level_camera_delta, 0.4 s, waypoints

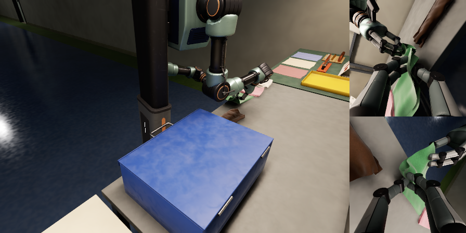R 372 556 1105, -34 82 46, -22 -54 81, 0, tips 0 -6 146, 12 4 148, -12 4 148. L 303 560 1172, 66 27 -70, -50 85 -14, 0, tips 0 10 146, 12 -5 147, -12 -4 148. Base. Camera 1458, 0 54 84, 100 0 0

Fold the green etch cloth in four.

R503481504494523517500t500517492i500485493m500486494 L505479507490495518500t500482491i500513494m500515493 B500500500
